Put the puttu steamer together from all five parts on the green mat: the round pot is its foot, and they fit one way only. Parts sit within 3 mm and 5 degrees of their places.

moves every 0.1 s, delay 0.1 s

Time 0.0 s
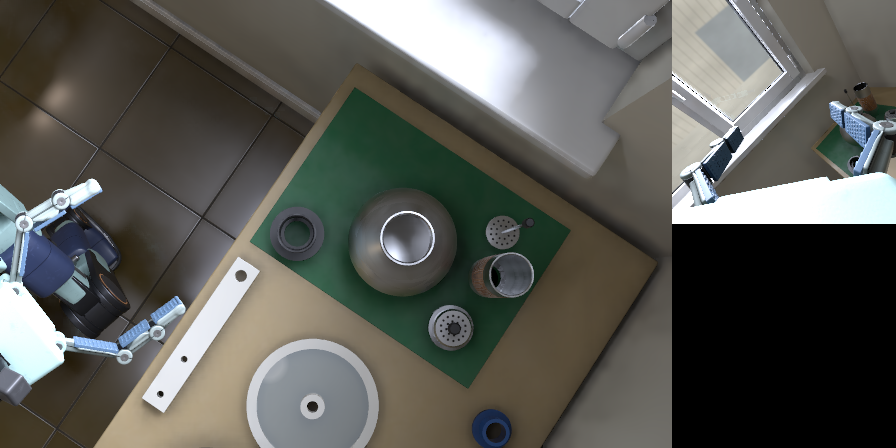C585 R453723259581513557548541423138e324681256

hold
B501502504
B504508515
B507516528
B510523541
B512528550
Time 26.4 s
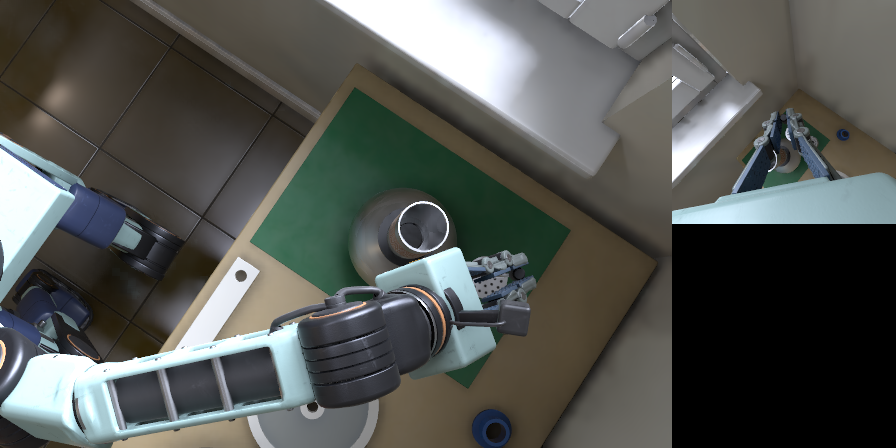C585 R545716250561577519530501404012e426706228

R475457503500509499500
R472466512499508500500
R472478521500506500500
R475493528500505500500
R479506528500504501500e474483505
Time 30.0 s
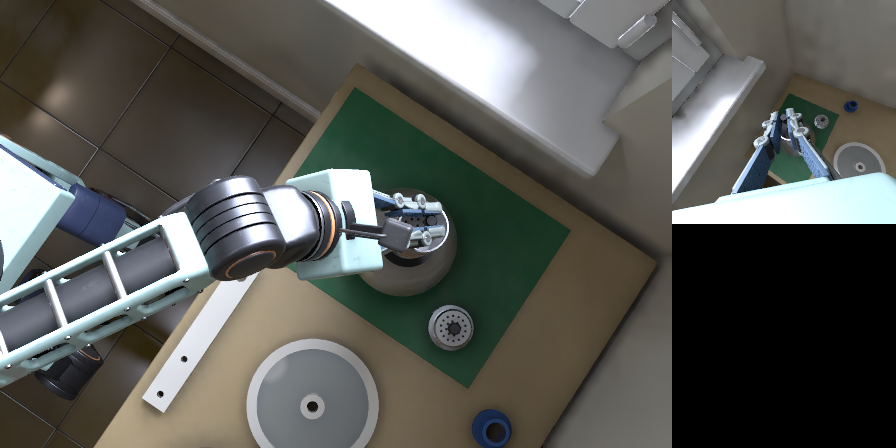C585 R527738266564576508513500401012e401691226

R499523499
R499515500
R499510500
R500507500
hold
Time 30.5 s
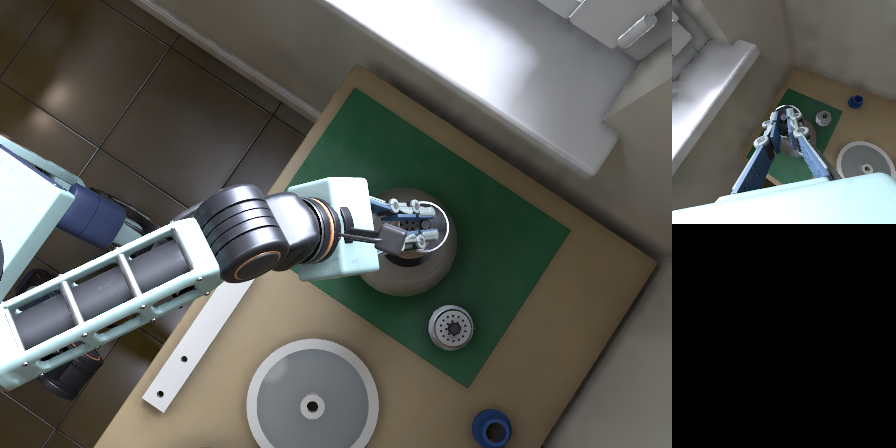C585 R526748266564576509513500401012e401691225

hold
R500500500
hold
R500500500500500500510
hold
hold
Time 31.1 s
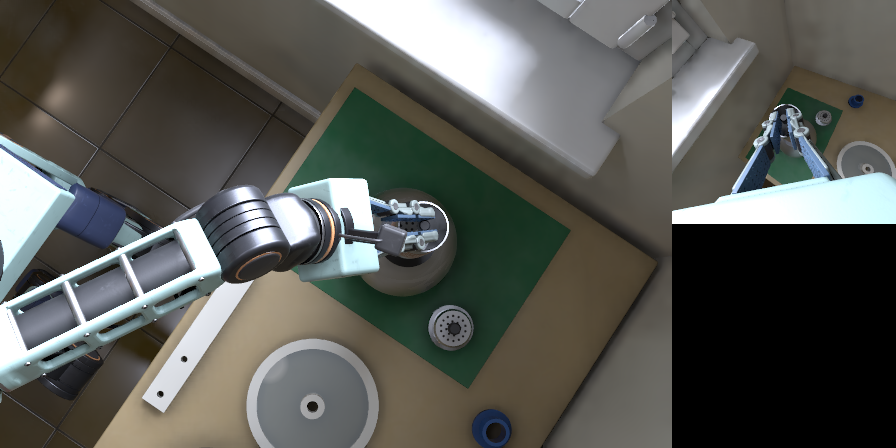C585 R526749266564577509513500401016e401691225

hold
R500499500
R500494500
R501487499
R502479495
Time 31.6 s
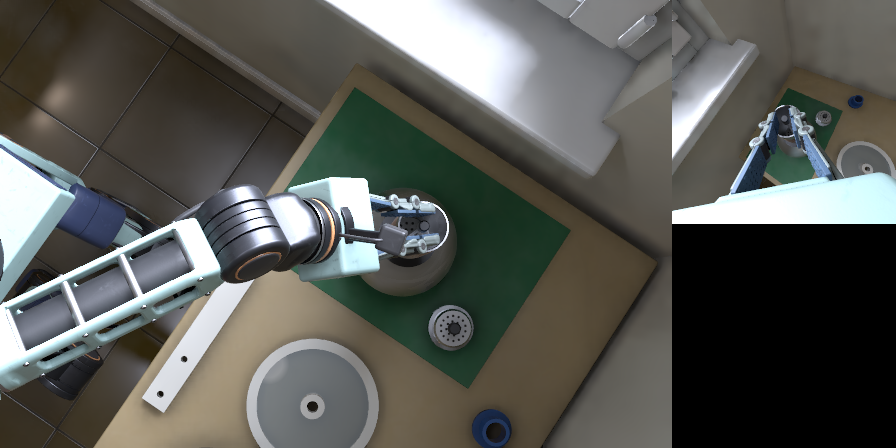C585 R526747266564577509513500401022e401691225

R506476490500501500503
R513483476500502500500
R520496463500503501508
R522513459500504501500
R520527462500506501509
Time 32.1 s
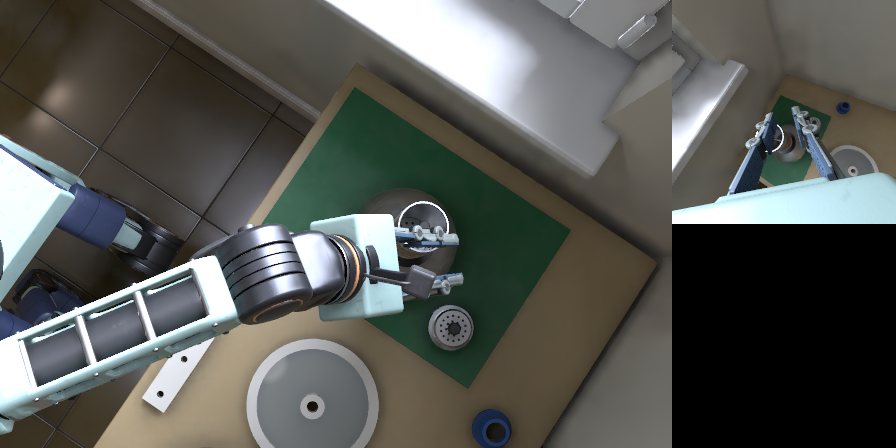C585 R533740253563577506509500400031e405694222

R517539469500507501500
R513547475499508502510
R509551483499509502500
R506551488500509501505
R504554491500508501500
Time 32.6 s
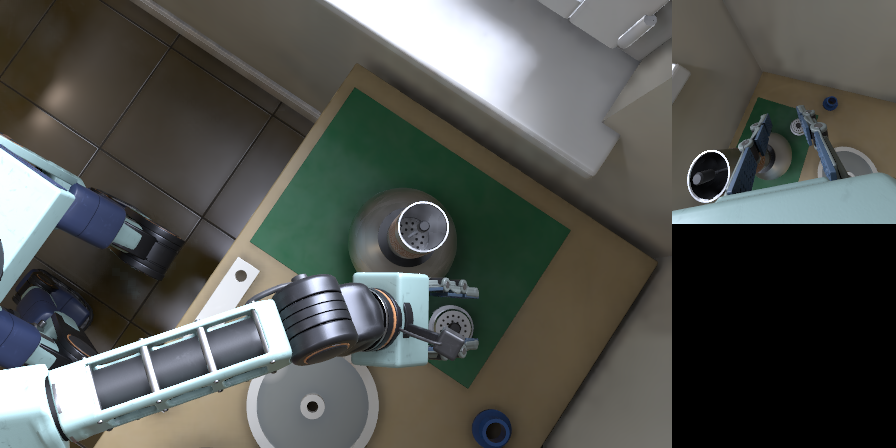C585 R540766238560580496494500400050e414701219

R503554493500508502500
R502554495500508502500
R501553496500507502500
R500549498500506501500
R500543499500505501500
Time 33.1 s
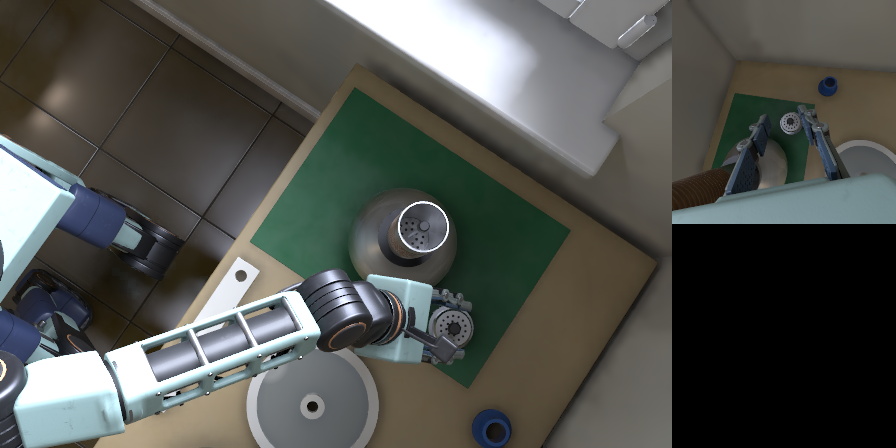C585 R542796235556582489480500402050e423707221

R500530500
R500518500
R499508500500501500500
hold
hold
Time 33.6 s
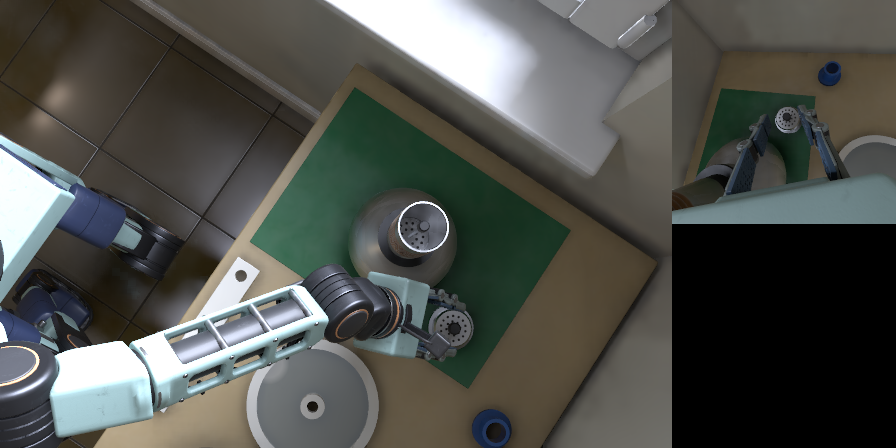C585 R541805235556582487477500403050e427709222

hold
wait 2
R501504500
R503509499
R505516499
R507522499
